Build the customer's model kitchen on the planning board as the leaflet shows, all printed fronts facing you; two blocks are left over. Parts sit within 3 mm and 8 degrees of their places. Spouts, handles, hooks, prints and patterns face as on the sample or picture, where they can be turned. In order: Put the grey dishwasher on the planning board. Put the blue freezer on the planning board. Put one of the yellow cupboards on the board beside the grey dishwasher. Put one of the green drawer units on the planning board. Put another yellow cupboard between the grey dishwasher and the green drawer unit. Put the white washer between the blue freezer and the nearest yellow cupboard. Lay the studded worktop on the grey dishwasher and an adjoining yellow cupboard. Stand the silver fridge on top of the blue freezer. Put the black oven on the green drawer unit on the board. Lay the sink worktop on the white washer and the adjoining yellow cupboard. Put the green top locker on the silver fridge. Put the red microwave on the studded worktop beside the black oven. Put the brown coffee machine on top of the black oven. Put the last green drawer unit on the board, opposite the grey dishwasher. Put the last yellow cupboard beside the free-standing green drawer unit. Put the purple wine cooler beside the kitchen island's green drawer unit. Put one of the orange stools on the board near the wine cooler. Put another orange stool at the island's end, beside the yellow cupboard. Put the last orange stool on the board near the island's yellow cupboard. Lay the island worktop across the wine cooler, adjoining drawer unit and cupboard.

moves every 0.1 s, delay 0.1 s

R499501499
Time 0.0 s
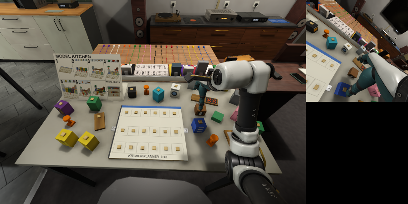C548 R550599347500600500505500600096t515488623i521606624m504606625r487607622l472604602e575612280 E504547

hold
Ri501500500r500489501l500498501
Ri502500500m501500500r500458494l502476507
Ri502500500m502500500r502437467l506446496
Rm502500500r503449447l507439468
Rr502476456l505461455
Rr501496479l501489465
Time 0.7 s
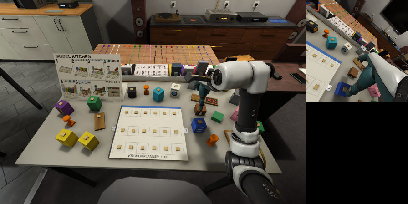C548 R550599347500600500505500600096t515488623i523606624m506606625r490540580l478541587e575612280 E504547

Rl500501484
Rr500500498l500501494
R499497500r500501496l501500497
R499490499e500489501
R498482499r500500498e500480499
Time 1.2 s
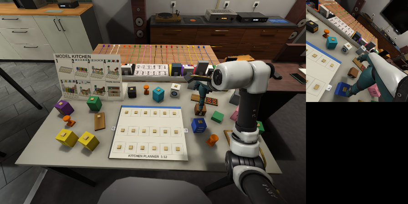C548 R550599348500600500505500600096t515488623i523606624m506606625r490539568l479539561e575612281 E504547

R498474499r500500499e499473499
R499473499e499472501
R499474499e500473501
R499478500e500476499
R499481500e500478498
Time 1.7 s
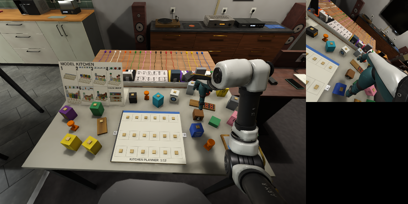C547 R550597350500600500505500600096t515488623i523606624m506606625r490540566l479539560e574610283 E504547

R499482500e500478498
R499484500e500480496
R499490499e500485495
R499498499
hold
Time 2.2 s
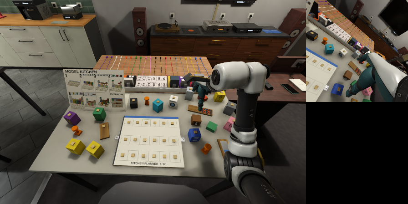C547 R550600351500600500505500600096t515488623i523606624m506606625r490540566l479539560e574613282 E504547

hold
hold
hold
B500500501
B497498507
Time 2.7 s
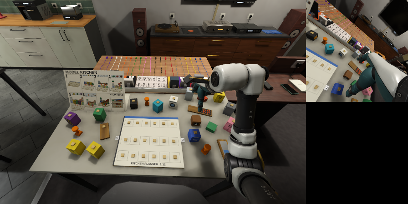C547 R550600351500600500505500600096t515488623i523606624m506606625r490540566l479539560e574613282 E504547

B493494520
B488489534
B483485548
B479481558
B476478568
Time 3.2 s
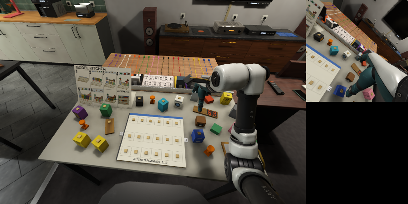C547 R550600351500600500505500600096t515488623i523606624m506606625r490540566l479539560e574613282 E504547

B474476573
B473476576
B474476575
B475477571
B478479564
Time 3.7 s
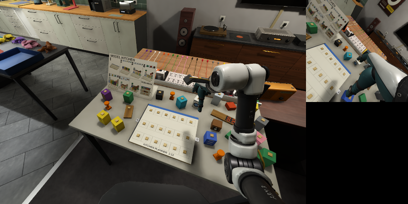C547 R550600351500600500505500600096t515488623i523606624m506606625r490540566l479539560e574613283 E504547

B481482555
B485486544
B489491530
B494496516
hold
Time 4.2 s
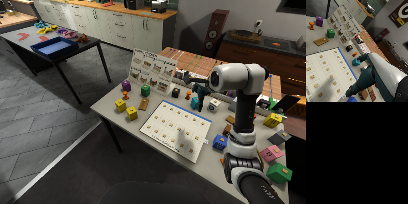C547 R549600351500600500505500600096t515488623i523606624m506606625r490540566l479539560e573613283 E504547

hold
hold
hold
hold
hold
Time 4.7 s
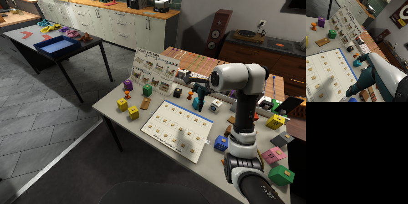C547 R550600351500600500505500600096t515488623i523606624m506606625r490540566l479539560e574613282 E504547

hold
hold
hold
E489501
E464504
E432508
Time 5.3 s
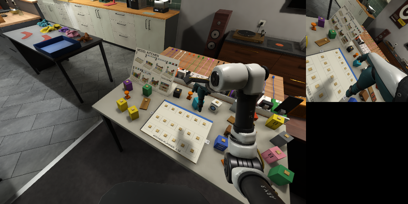C547 R549600351500600500504500600096t515488623i523606624m506606625r490540566l479539560e574613283 E503547

E409511
E405512
E423509
hold
hold
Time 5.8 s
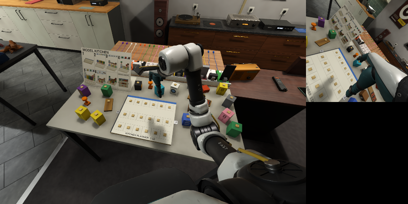C550 R494599361500600500462500592096t515488623i523606624m506606625r490540566l479539560e545612309 E478550

hold
hold
hold
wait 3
R498501499500500501500
R497501499500501502500
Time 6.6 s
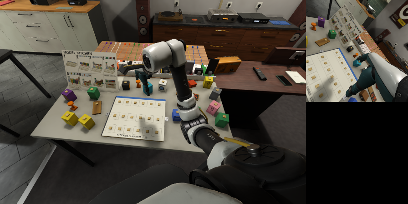C550 R488599360500600500457500590096t515488623i523606624m506606625r490540566l479539560e541612311 E476550

R495501499499501503500
R493501499499501505500
R490501499498502506500
R488501498498503508500
R486500498497503510500
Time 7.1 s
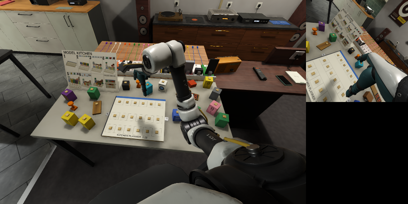C550 R484599360490599497460499592096t515488623i523606624m506606625r490540566l479539560e541612310 E476550

R485500497497503511500
R483499497496504513500
R481499497494504515500
R479498497493505516500
R478497496492505518500
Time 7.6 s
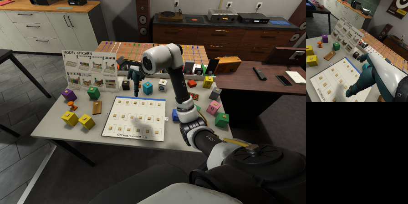C550 R476598359470595491466499594096t515488623i523606624m506606625r490540566l479539560e541613309 E476550

R477495495491506519500
R478493495489507521500
R477491495487507522500
R477490496484507523500
R477488496482508525500
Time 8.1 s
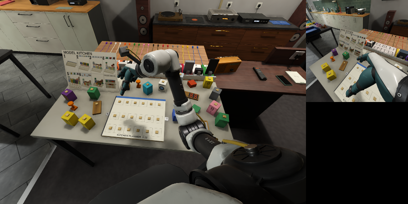C550 R463594356438575479476508597096t515488623i523606624m506606625r490540566l479539560e540615307 E476550

R479486496481509526500
R481484497479509526500
R483482499476508527500
R486480501473508529500
R489480503471509529500
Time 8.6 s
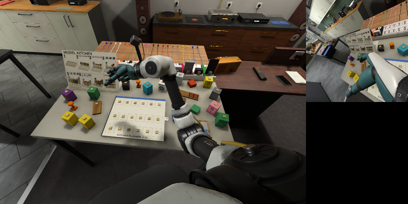C550 R452582355407523470480539590096t515488623i523606624m506606625r490540566l479539560e539618303 E476550

R492479506468509530500
R496479509466508530500
R500481513464507530500
R504483516462507531500
R508486520460506532500
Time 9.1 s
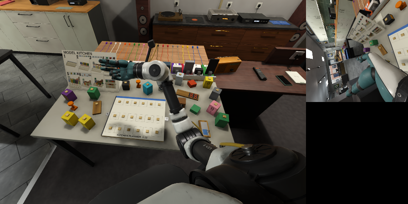C550 R451569362409459490461572558096t515488623i523606624m506606625r490540566l479539560e538620299 E476550

R511489523459505532500
R514491526458505532500
R516495528457504533500
R517499530457503534500
R518504531457502535500
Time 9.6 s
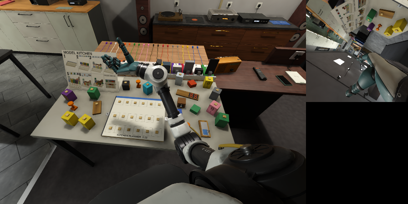C550 R459564376440429536427567512096t515488623i523606624m506606625r490540566l479539560e536622296 E476550

R519509532457501536500
R520516531458501537500
R520522530458500537500
R519527528458500537500
R519532526459500538500
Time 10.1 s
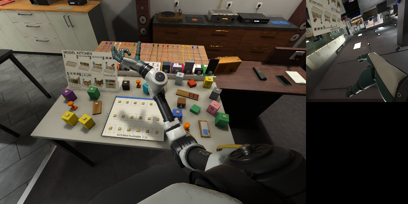C550 R471573396483458589402499481096t515488623i523606624m506606625r490540566l479539560e532624293 E476550

R518537524460501539500
R522542524461503540500
R538547530461507540500
R560548536466513534500
R579543538472518525500
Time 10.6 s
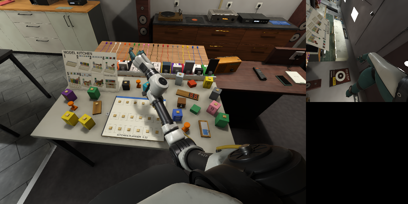C550 R490597412500520598426434514096t515488623i523606624m506606625r490540566l479539560e534624292 E476550

R586538534476520519500
R589536528477521517500
R586534522478521516500
R583532516479521515500
R581529510481521514500
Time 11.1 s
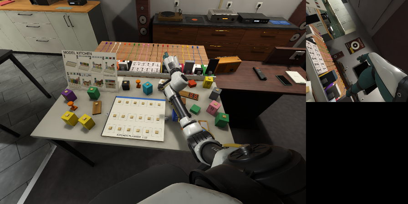C550 R529615425516558580458431558096t515488623i523606624m506606625r490540566l479539560e549621297 E476550

R578526504482521514500
R574524499482520513500
R568520495483520513500
R563518492484519512500
R557514489485518511500
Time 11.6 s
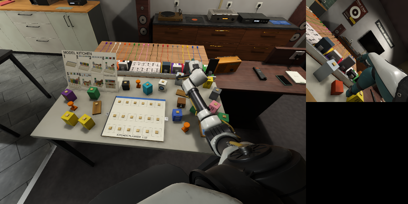C550 R566629426521584550499449586096t515488623i523606624m506606625r490540566l479539560e565614302 E476550

R552512487486517511500
R546509485487516510500
R541507484488515509500
R537505483489513509500
R533504483490512509500
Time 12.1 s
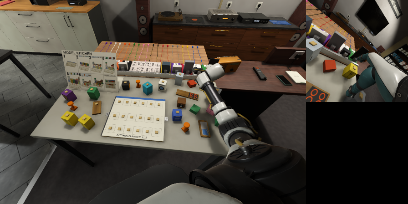C550 R592635417513597521534475591096t515488623i523606624m506606625r490540566l479539560e579605304 E476550

R528502484491511507500
R523501485491511506500
R519500486492509506500
R516499488494508505500
R514499489495507504500
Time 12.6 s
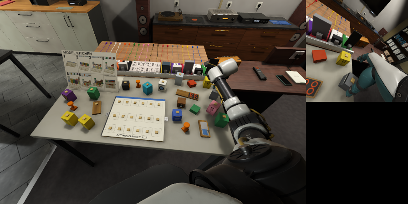C550 R603636410505600507550492586096t515488623i523606624m506606625r490540566l479539560e584600305 E476550

R511500491496505503500
R508499493497504503500
R505499495498503502500
R502500496
R500501498499500500500
